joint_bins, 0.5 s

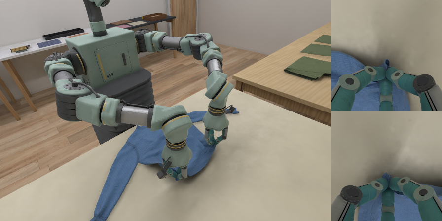R joints 94 15 -108 61 129 -92 -96, 623 -115 51, 0 0 -100, -97 22 0, 3, tips 0 -6 148, 8 7 149, -8 7 148. L joints 95 13 -109 61 130 -91 -85, 618 95 49, 0 0 -100, 92 38 0, 1, tips 0 7 147, 8 -6 147, -8 -6 148. Torso joints 282. Base. Camera 899 -369 601, -62 51 -59, 68 73 -8

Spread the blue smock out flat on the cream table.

125 124 136 109 115 132 101 56 128 128 128 128 128 128 128 128 128 124 126 138 110 118 124 85 51 128 128 128 128 128 128 128 128 128 128 128 128 128
